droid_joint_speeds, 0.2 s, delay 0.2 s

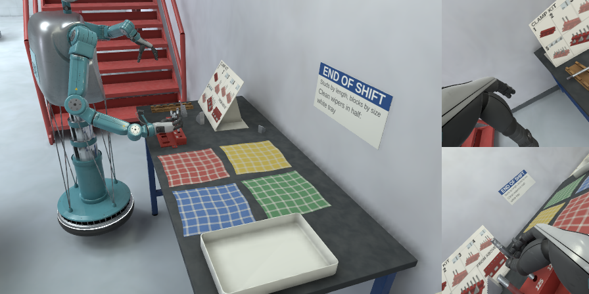R joints -23 20 30 82 -20 31 137, 364 -509 109, 88 47 0, 47 -88 0, 7, tips 16 36 124, 21 59 125, 4 59 125. L joints 70 31 -69 118 38 -97 73, 473 98 249, 0 0 -100, -100 0 0, 96, tips 15 12 123, 21 -106 124, 4 -106 125. Torso joints 396. Base. Camera -324 -1927 834, 49 72 -49, 84 -55 2

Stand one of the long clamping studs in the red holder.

[0.04, -0.01, -0.01, -0.08, 0.00, 0.05, -0.03, 1.00, 0.000, 0.000, 0.000, 0.000, 0.000, 0.000, 0.000, 0.000, 0.000, 0.00, 0.00, 0.00, 0.00, 0.00, 0.00, 0.00, 0.00, 0.000, 0.000, 0.000, 0.000, 0.000, 0.000, 0.000, 0.000, 0.000, 0.000, 0.000, 0.000, 0.00]
